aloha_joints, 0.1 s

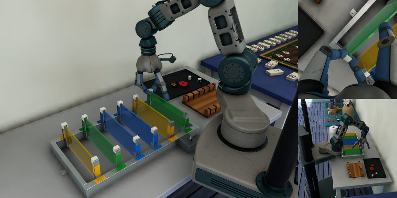R joints 60 -60 19 113 -4 54 -65, 470 -129 109, -11 4 -99, 37 93 0, 11, tips 0 -15 156, 102 0 154, 0 15 156, -97 0 156. Torso joints 584. Base. Camera 1 741 692, 40 -74 -54, -87 -49 2
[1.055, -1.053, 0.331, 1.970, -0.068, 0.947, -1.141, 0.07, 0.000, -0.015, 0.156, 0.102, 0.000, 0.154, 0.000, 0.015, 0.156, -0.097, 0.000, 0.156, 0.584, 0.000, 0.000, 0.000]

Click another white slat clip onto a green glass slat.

[1.056, -1.053, 0.333, 1.973, -0.066, 0.943, -1.142, 0.00, 0.000, 0.005, 0.144, 0.100, 0.000, 0.154, 0.000, -0.017, 0.133, -0.097, 0.000, 0.156, 0.585, 0.000, 0.000, 0.000]
